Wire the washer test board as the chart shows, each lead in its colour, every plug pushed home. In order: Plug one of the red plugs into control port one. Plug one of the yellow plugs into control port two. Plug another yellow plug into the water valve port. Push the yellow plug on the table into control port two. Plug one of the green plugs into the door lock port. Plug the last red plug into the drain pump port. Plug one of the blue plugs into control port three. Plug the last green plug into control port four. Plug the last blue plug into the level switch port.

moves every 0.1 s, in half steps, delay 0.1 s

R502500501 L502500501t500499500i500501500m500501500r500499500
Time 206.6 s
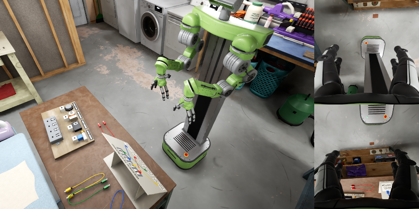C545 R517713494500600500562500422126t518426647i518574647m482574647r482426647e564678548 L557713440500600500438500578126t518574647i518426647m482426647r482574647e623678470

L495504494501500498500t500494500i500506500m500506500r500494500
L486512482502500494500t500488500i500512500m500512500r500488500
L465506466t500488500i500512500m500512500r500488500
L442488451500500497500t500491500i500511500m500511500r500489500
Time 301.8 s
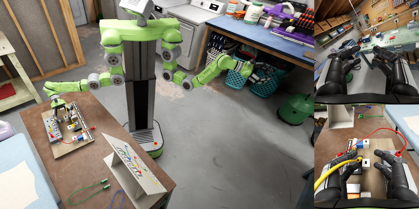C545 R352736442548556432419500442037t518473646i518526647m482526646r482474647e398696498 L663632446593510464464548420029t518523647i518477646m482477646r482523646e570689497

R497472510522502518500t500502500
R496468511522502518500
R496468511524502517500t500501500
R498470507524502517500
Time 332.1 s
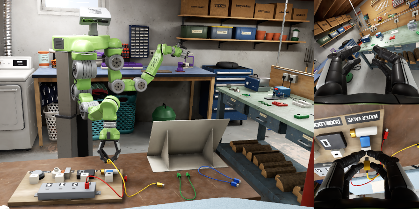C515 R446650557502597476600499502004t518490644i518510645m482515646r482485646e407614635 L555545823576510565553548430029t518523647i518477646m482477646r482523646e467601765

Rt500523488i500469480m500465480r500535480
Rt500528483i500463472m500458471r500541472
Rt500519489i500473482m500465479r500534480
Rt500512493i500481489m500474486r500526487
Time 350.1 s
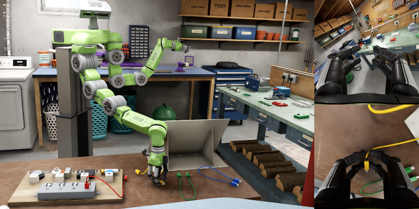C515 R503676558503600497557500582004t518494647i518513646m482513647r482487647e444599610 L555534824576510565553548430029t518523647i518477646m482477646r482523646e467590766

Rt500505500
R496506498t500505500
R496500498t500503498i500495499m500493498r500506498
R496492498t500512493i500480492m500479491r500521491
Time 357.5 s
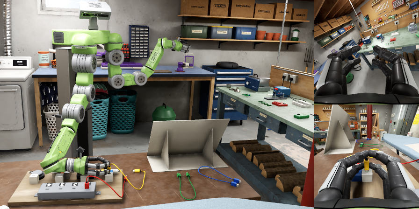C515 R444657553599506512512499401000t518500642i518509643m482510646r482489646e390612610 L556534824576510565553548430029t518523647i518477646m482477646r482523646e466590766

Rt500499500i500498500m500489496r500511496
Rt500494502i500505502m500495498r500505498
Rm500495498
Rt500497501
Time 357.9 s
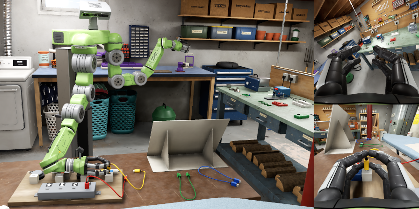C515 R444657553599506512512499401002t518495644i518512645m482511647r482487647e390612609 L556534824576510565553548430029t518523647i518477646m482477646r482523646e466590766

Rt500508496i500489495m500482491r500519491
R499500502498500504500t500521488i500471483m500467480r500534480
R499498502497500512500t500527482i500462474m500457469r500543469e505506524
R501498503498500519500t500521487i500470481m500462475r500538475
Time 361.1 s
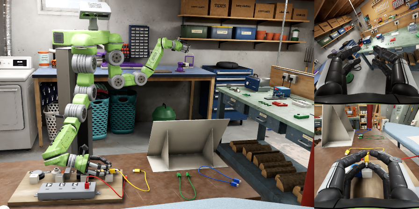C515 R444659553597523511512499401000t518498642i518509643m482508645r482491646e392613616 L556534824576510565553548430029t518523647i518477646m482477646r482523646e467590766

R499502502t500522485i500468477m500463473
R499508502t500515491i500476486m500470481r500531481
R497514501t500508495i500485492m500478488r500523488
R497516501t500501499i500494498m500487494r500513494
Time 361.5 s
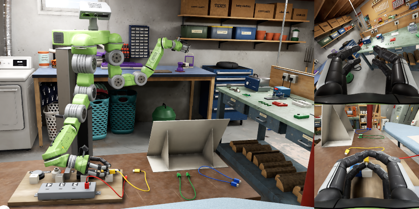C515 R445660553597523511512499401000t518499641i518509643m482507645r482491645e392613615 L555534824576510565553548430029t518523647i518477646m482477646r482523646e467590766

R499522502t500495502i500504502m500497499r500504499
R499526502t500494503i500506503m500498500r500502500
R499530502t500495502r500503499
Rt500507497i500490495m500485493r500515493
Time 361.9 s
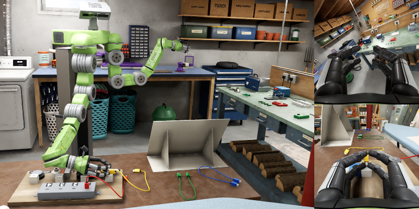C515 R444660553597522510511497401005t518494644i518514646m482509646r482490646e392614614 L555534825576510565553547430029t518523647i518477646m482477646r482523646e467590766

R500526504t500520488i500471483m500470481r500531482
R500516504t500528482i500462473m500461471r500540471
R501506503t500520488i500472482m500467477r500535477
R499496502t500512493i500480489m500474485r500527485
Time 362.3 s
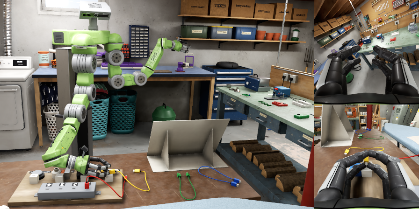C515 R445660553597522511511499401000t518500642i518509643m482507645r482491645e392614615 L555534824576510565553548430029t518523647i518477646m482477646r482523646e467590765

R499490502t500505497i500489495m500483491r500518491
R499490502t500498500i500499500m500492496r500509496
Rt500494502i500505502m500498499r500503499
Ri500505503
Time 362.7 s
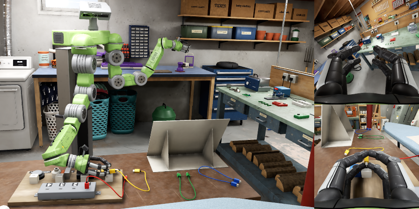C515 R445659553597523511512499401000t518495643i518511644m482509646r482490646e392613616 L556534824576510565553548430029t518523647i518477646m482477646r482523646e467590766

Rt500499501i500501501m500494498r500506498
Rt500514493i500481490m500477488r500523488
Rt500525484i500465476m500463475r500537475
R497498501t500525483i500466475m500461471r500539471
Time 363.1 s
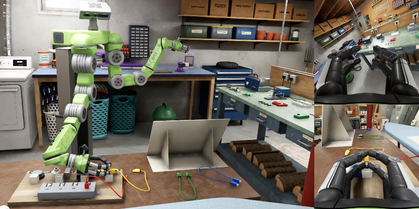C515 R445659553597523511512499401000t518499642i518509643m482508645r482491645e392613616 L556534824576510565553548430029t518523647i518477646m482477646r482523646e467590766

R497492501t500517489i500474484m500468479r500533479
R497488501t500510494i500483491m500475486r500525486
R497484501t500504497i500492496m500484492r500516492
R499484502t500497501i500502501m500494497r500506497
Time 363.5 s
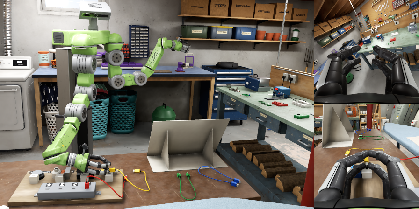C515 R444656553597523511512499401000t518498642i518509643m482508645r482491645e392613617 L556534824576510565553548430029t518523647i518477646m482477646r482523646e467590766

R500486500t500494502i500506503m500498499r500502499
R498488499
R497492501t500503499i500496499m500490496r500510496
Rt500517492i500476487m500474486r500526486
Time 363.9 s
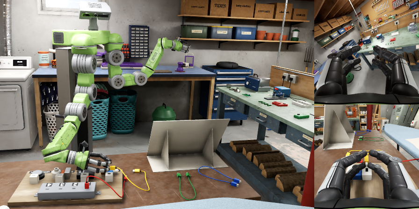C515 R445654553597523511512499401004t518494643i518514645m482509646r482490646e392612617 L556534824576510565553548430029t518523647i518477646m482477646r482523646e467590766

Rt500527483i500462473m500461472r500539472
Rt500522486i500469479m500464475r500537475
Rt500514491i500477486m500471482r500529482
Rt500507495i500486493m500480489r500521489
Rt500500499i500496498m500489495r500511495
Rt500494502i500505502m500498499r500502499
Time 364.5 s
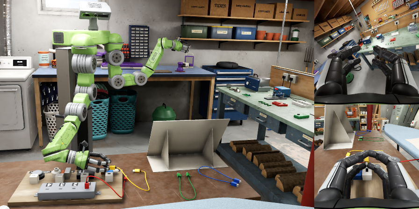C515 R445654553597523511512499401000t518498642i518509643m482508645r482491645e392612617 L556534824576510565553548430029t518523647i518477646m482477646r482523646e467590766

hold
Rr500503499
Rt500510495i500486493m500482491r500519491
Rt500522487i500469481m500467479r500533479
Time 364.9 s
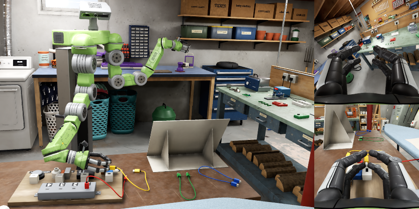C515 R445654553597523511512499401004t518494644i518514645m482509646r482490646e392612617 L556534824576510565553548430029t518523647i518477646m482477646r482523646e467590766

Rt500527483i500463474m500460471r500540471
Rt500518489i500473484m500467479r500533479
Rt500511494i500481491m500475486r500525486
Rt500504497i500491496m500484492r500516492
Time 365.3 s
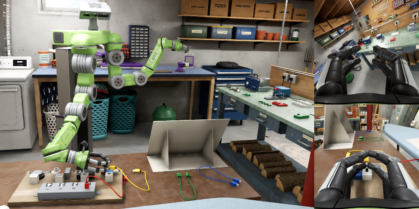C515 R445654553597523511512499401000t518499642i518510643m482508645r482492645e392612617 L556534824576510565553548430029t518523647i518477646m482477646r482523646e467590766

Rt500497501i500500501m500493498r500506498
Rt500494502i500505502m500498499r500502499
Rr500502499
Rt500502499i500497499m500490496r500510496
Rt500516491i500478487m500474485r500526485
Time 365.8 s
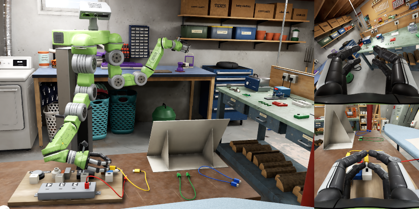C515 R445654553597523511512499401004t518494644i518513645m482509646r482490646e392612617 L556534824576510565553548430029t518523647i518477646m482477646r482523646e467590766

Rt500527482i500463474m500461472r500539472
Rt500522486i500469479m500464475r500536475
Rt500514491i500478487m500471482r500529482
Rt500507496i500487494m500480489r500521489
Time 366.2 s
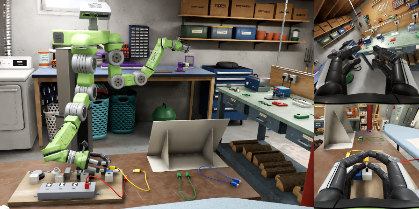C515 R445654553597523511512499401000t518499642i518509643m482508645r482491645e392612617 L556534824576510565553548430029t518523647i518477646m482477646r482523646e467590766

Rt500500499i500496499m500489495r500511495
Rt500494502i500506503m500498499r500502499
hold
Rr500503499
Rt500510495i500486493m500481491r500519491
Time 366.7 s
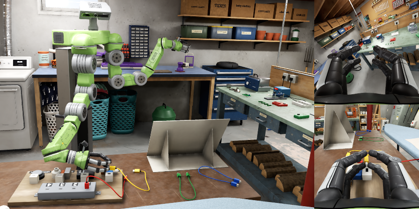C515 R445654553597523511512499401005t518493644i518514645m482509646r482490646e392612617 L556534824576510565553548430029t518523647i518477646m482477646r482523646e467590766

Rt500522487i500469480m500467479r500533479
Rt500527483i500463473m500460471r500539471
Rt500521487i500470480m500464475r500536475
Rt500514492i500478488m500471483r500529483
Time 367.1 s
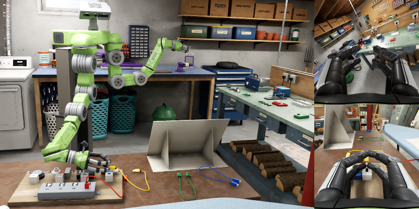C515 R445654553597523511512499401000t518500642i518509643m482508645r482491645e392612617 L556534824576510565553548430029t518523647i518477646m482477646r482523646e467590766

Rt500507496i500486494m500480489r500521489
Rt500500499i500496499m500489495r500511495
Rt500494502i500505502m500498499r500502499
Ri500505502
Ri500505502r500503499
Rt500510495i500486493m500481491r500519491
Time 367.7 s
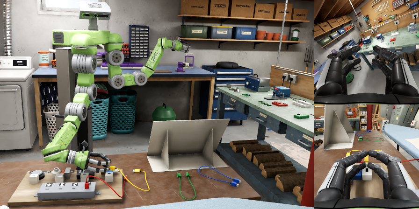C515 R445654553597523511512499401003t518494643i518513645m482509646r482490646e392612617 L556534824576510565553548430029t518523647i518477646m482477646r482523646e467590766

Rt500522487i500469481m500467479r500533479
Rt500527483i500463474m500460471r500539471
Rt500518489i500473483m500467478r500533478
Rt500511494i500481490m500475486r500525486
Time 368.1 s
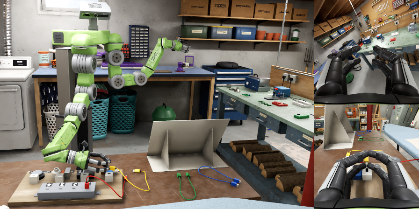C515 R445654553597523511512499401000t518500641i518509643m482508645r482491645e392612617 L556534824576510565553548430029t518523647i518477646m482477646r482523646e467590766

Rt500504497i500490496m500484492r500516492
Rt500497501i500500501m500494498r500507498
Rt500494502i500505502m500498499r500502499
Ri500505502
Rm500497499r500503499
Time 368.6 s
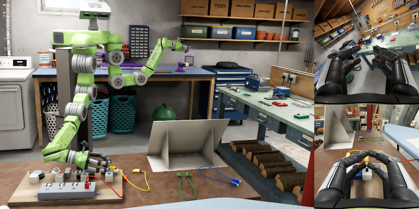C515 R445654553597523511512499401000t518495643i518512645m482509646r482490646e392612617 L556534824576510565553548430029t518523647i518477646m482477646r482523646e467590766

Rt500511495i500485493m500481491r500519491
Rt500523487i500468481m500467479r500533479
Rt500527483i500463474m500460471r500540471
Rt500518489i500473483m500467479r500533479
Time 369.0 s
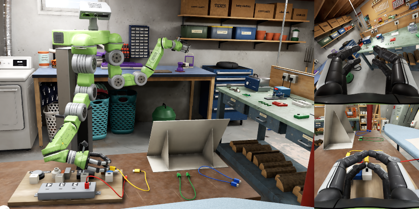C515 R445654553597523511512499401000t518499642i518509643m482508645r482491645e392612617 L556534824576510565553548430029t518523647i518477646m482477646r482523646e467590766

Rt500511494i500481490m500475486r500525486
R508496501501500503500t500504497i500490496m500484492r500516492
R538490499500500511500t500497501i500500501m500494498r500507498
R569486497497500518500t500495502i500505502m500498499r500502499
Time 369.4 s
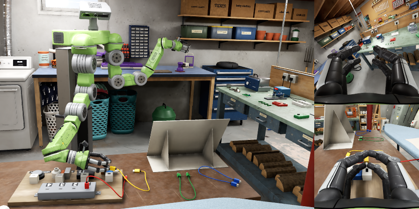C515 R446654553596525511512500401000t518499642i518510644m482508645r482491645e394612618 L555534824576510565553548430029t518523647i518477646m482477646r482523646e467590766

R587488494497500527500t500496502
R595492491497502533500t500499500i500502500m500495498r500505498
R596498489496502535500t500512493i500482490m500478488r500522488
R590508489495502537500t500524485i500466478m500464476r500536476
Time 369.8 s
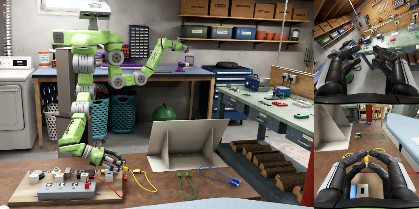C515 R466653551589545510512500401002t518495644i518513645m482509646r482490646e402610619 L556534824576510565553548430029t518523647i518477646m482477646r482523646e467590766

R579520488495502537500t500524484i500465476m500461472r500539472
R567528492495502537500t500517490i500475485m500469480r500531480
R551532493497502538500t500509494i500484492m500477487r500523487
R537534494497500538500t500503498i500493497m500486493r500514493
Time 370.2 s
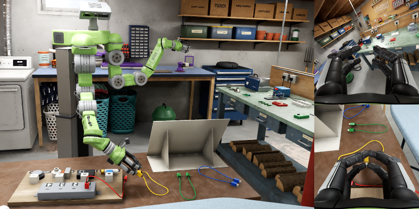C515 R482659549573568508512500401000t518499642i518509643m482508645r482491645e411606615 L556534824576510565553548430029t518523647i518477646m482477646r482523646e467590766

R525536498496500535500t500496501i500503502m500496498r500504498
R513534499495502533500t500495502i500506503m500498499r500502499
R504530502495502533500
R498528499496500531500t500505497i500492496m500487494r500514494
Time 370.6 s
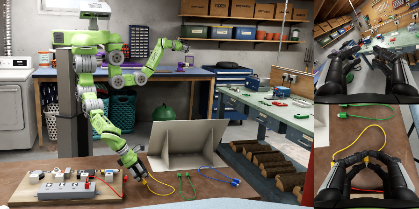C515 R486667548553585506511500401002t518495643i518513645m482509646r482490645e418604612 L556534824576510565553548430029t518523647i518477646m482477646r482523646e467590766

R494528499498500525500t500519489i500473484m500471483r500529483
R491524501498502519500t500527482i500461473m500460471r500540471
R491520501498500510500t500520488i500471481m500465476r500535477
R491514501498500504500t500513493i500479489m500473484r500527485
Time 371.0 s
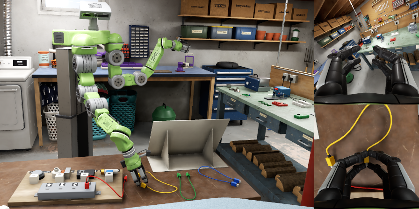C515 R485673547538593504511500401000t518500641i518509643m482508645r482491645e422603610 L556534824576510565553548430029t518523647i518477646m482477646r482523646e467590766

R491510501t500506497i500488495m500481491r500519491
R493506501t500503498i500492497m500485493r500515493
Rt500494500i500499499m500493496r500508496
Rt500482503i500510503m500505500r500496500
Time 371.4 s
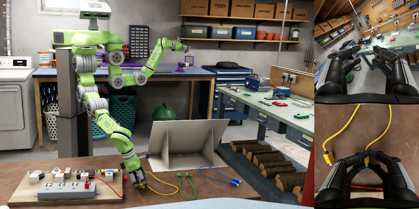C515 R484675547537593504511500401000t518498642i518510644m482508645r482491645e421603610 L556534824576510565553548430029t518523647i518477646m482477646r482523646e467590766

Rt500476503i500517504m500511501r500489501
Rt500482503i500515504m500512502r500488502
Rt500492501i500508501
R500496500t500495501i500505501m500508501r500492501
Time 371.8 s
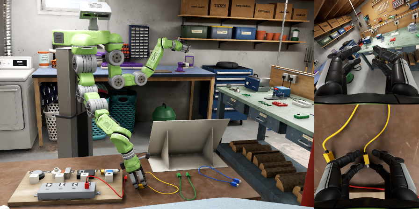C515 R484675547537593504511500401032t518476645i518524647m482518646r482482646e421603610 L556534824576510565553548430029t518523647i518477646m482477646r482523646e467590766

R502490501499500506500t500493501i500508500m500512500r500490500
R506482502499500513500i500506500m500509500
R512474503497500523500t500497500
R518468503497500533500r500498500
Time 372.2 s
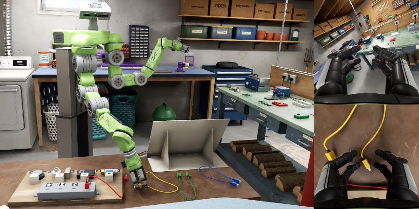C515 R484673548531595504511500401045t518469646i518530647m482528647r482472647e425600609 L556534824576510565553548430029t518523647i518477646m482477646r482523646e467590766

R518466503496500540500t500501500
R518468503496500540500i500499500
R516472503496500535500
R512478503496500529500
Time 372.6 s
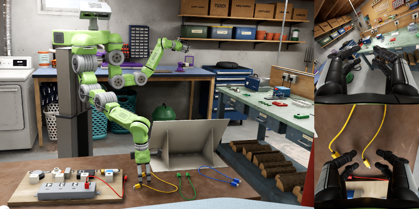C515 R488666548503600501511500401045t518470646i518530647m482529647r482471647e438590605 L556534824576510565553548430029t518523647i518477646m482477646r482523646e467590766

R506488502t500501501
Rt500501501e510518498
R496498500500500500500t500501500
hold
